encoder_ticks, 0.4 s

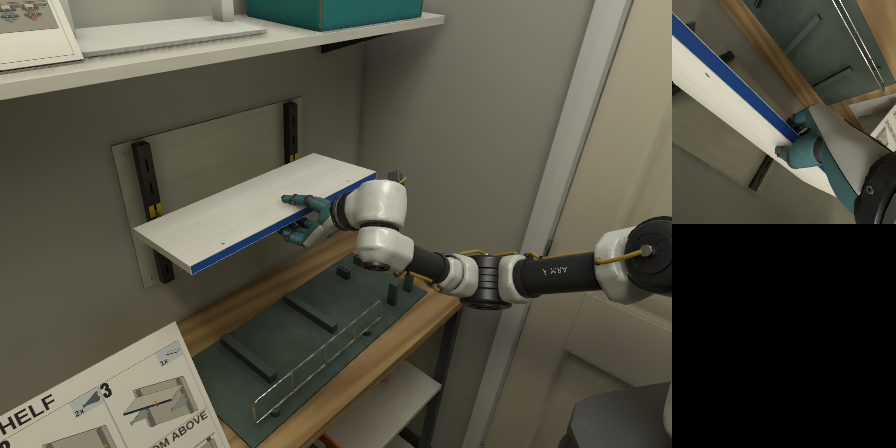R joints 19 45 115 -1 -93 -137, 476 -560 398, 70 -71 12, 0 -16 -99, 10, tips 15 41 124, 20 66 125, 4 65 125, -13 63 121, -27 62 109. Torso joints 455. Base. Camera 559 200 830, -19 -83 -53, -98 20 4
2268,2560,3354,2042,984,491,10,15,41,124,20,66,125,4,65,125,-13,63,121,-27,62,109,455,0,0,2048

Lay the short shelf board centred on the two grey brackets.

2193,2720,3273,2167,1121,593,0,16,79,100,21,45,118,5,51,120,-12,59,120,-27,62,109,455,0,0,2048
